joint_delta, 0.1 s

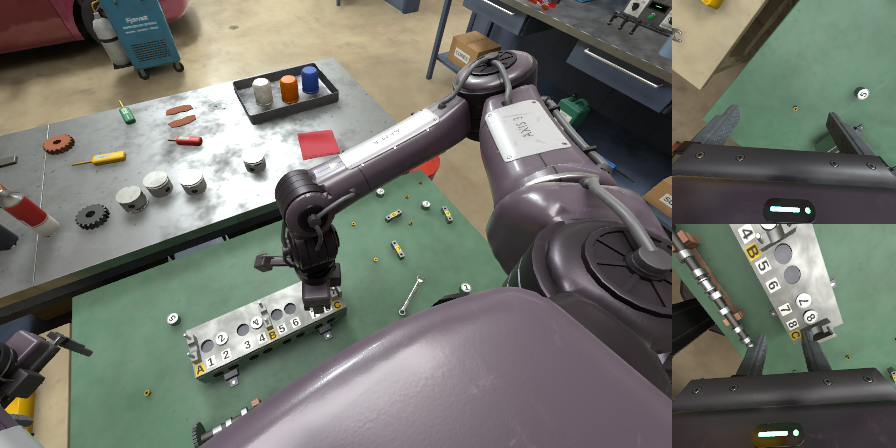R joints 85 47 -110 123 -71 -16 -74, 338 -162 187, 0 0 -100, 85 -52 0, 43. L joints 12 -5 22 99 -28 -110 36, 479 305 182, 0 0 -100, 50 -87 0, 110. Torso joints 834. Base. Head -36 54. Camera 115 -44 790, 47 -35 -81, -59 -81 0

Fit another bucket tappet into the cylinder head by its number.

R493620481544518474465500 L500500499500500500501500
